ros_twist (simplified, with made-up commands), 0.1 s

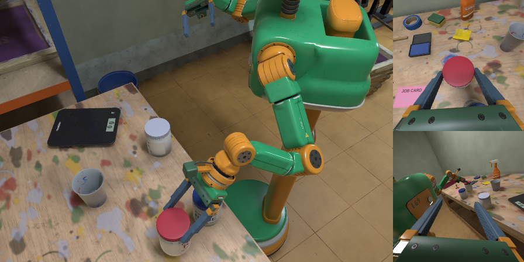R 303 -78 272, -20 97 -14, 89 12 -44, 80. L 256 507 126, 51 43 -74, 63 -77 -2, 75. Camera 160 806 791, 11 -65 -75, -99 -17 0

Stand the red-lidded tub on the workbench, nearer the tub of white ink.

right_twist: {linear: {x: 0.000, y: 0.000, z: 0.000}, angular: {x: 0.00, y: 0.00, z: 0.00}}
right_gripper: {position: 0.080}
left_twist: {linear: {x: 0.102, y: -0.078, z: 0.005}, angular: {x: -0.01, y: 0.02, z: -0.52}}
left_gripper: {position: 0.065}
